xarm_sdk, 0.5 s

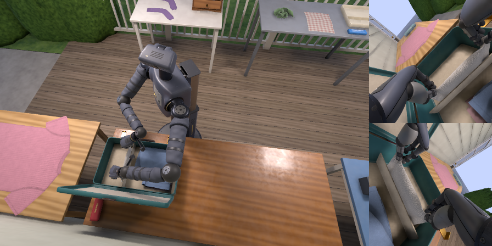R 444 105 136, 13 -21 -97, 99 -8 15, 0, tips 15 34 124, 21 48 125, 2 46 125, -13 47 122, -28 49 109. L 550 260 137, 6 0 -100, -70 71 -4, 0, tips 16 -37 125, 22 -51 126, 8 -50 126, -13 -47 122, -28 -49 109. Base. Camera 293 711 1392, -21 -41 -88, -89 46 0
right.set_servo_cartesian([444.0, 105.4, 136.0, 171.3, 11.4, 83.9])
right.set_gripper_position(0)
right.move_thumb(14.7, 34.0, 123.7)
right.move_index(21.2, 47.7, 124.8)
right.move_middle(2.4, 46.4, 124.9)
right.move_ring(-12.5, 47.0, 121.9)
right.move_little(-28.0, 48.9, 109.2)
left.set_servo_cartesian([550.3, 259.6, 136.9, -177.8, 2.5, -135.4])
left.set_gripper_position(0)
left.move_thumb(15.8, -37.2, 124.6)
left.move_index(21.8, -51.5, 126.0)
left.move_middle(7.6, -50.2, 125.7)
left.move_ring(-12.8, -46.9, 121.9)
left.move_little(-27.6, -48.8, 109.3)
base.move(0.0, 0.0, 0.0)

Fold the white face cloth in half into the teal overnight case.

right.set_servo_cartesian([451.3, 99.9, 120.2, 171.3, 11.4, 83.9])
right.move_thumb(19.9, 67.4, 107.6)
right.move_index(18.2, 28.1, 114.7)
right.move_middle(5.2, 36.9, 120.1)
right.move_ring(-12.5, 47.3, 121.9)
right.move_little(-27.7, 49.7, 109.1)
left.set_servo_cartesian([556.8, 254.6, 120.3, -177.9, 2.4, -135.4])
left.set_gripper_position(3)
left.move_thumb(20.1, -74.5, 105.5)
left.move_index(18.0, -28.2, 114.7)
left.move_middle(5.2, -38.9, 119.5)
left.move_ring(-12.8, -47.3, 121.9)
left.move_little(-27.1, -49.5, 109.2)
base.move(0.1, 0.0, 0.0)
